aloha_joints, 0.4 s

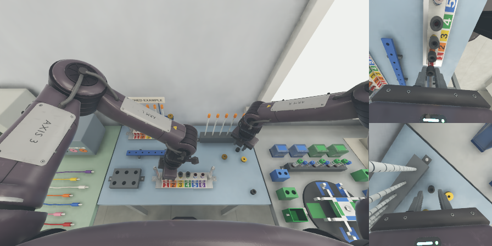R joints 97 35 -141 87 -43 -1 -172, 508 -289 904, 10 -9 -99, -70 -71 0, 38. L joints 94 2 -128 101 -70 -1 -83, 357 84 938, 0 31 -95, -100 0 0, 20. Torso joints 880. Base. Head 0 52. Camera 132 -2 1584, 61 0 -79, 0 -100 0
[1.633, 0.038, -2.241, 1.768, -1.215, -0.023, -1.444, 0.19, 1.685, 0.613, -2.469, 1.524, -0.755, -0.010, -3.008, 0.35, 0.880, 0.000, 0.000, 0.000, 0.000, 0.907]

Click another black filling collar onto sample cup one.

[1.616, 0.035, -2.254, 1.751, -1.200, -0.037, -1.452, 0.10, 1.627, 0.590, -2.472, 1.467, -0.718, -0.012, -3.020, 0.35, 0.880, 0.000, 0.000, 0.000, 0.000, 0.907]
